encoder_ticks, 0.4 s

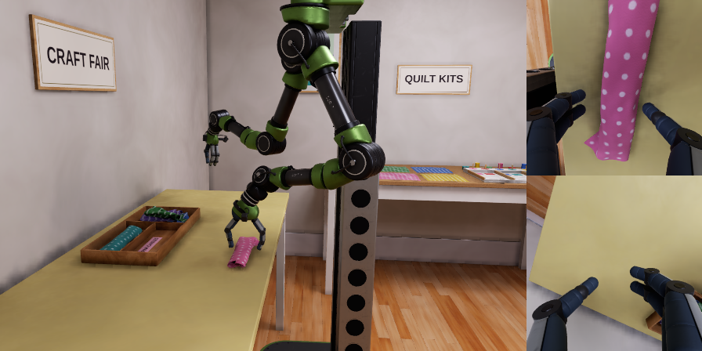R joints 39 18 94 -8 -70 -163, 517 -585 1001, 9 0 -100, -57 82 -5, 44, tips 0 -31 145, 12 30 147, -12 29 147. L joints -34 -38 118 -28 -49 -135, 261 144 834, 0 0 -100, 100 -3 0, 79, tips 0 49 145, 12 -47 147, -12 -48 147. Torso joints 728. Base. Camera 110 1533 1326, 7 -98 -18, -100 -7 1
2494,2256,3117,1955,1250,197,44,0,-31,145,12,30,147,-12,29,147,1659,1620,3393,1734,1494,513,79,0,49,145,12,-47,147,-12,-48,147,728,0,0,2048

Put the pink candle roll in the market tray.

2494,2256,3117,1955,1250,197,45,0,-32,146,12,30,147,-12,30,147,1659,1626,3362,1723,1516,530,80,0,49,145,12,-48,146,-12,-48,147,728,0,0,2048
